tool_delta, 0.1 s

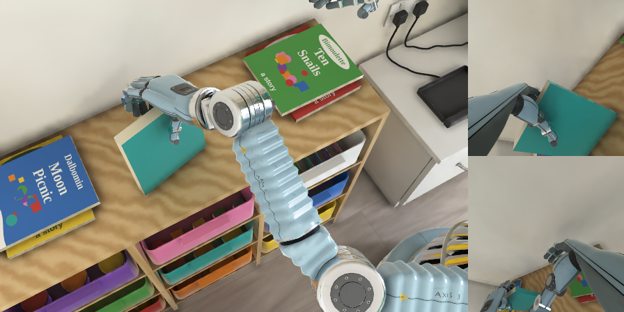R 164 603 606, -77 20 -61, -49 42 76, 108, tips 16 23 126, 25 155 127, 7 155 127, -11 156 122, -28 156 103. L -148 744 456, -29 92 -24, 64 0 -77, 64, tips 16 -49 128, 25 -129 127, 7 -130 127, -11 -130 122, -28 -133 106. Camera 1685, -2 89 46, 100 2 0

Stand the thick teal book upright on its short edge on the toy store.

R500500500 L501500476500500500499t500500500i499500500m500500500r500500500l500500500
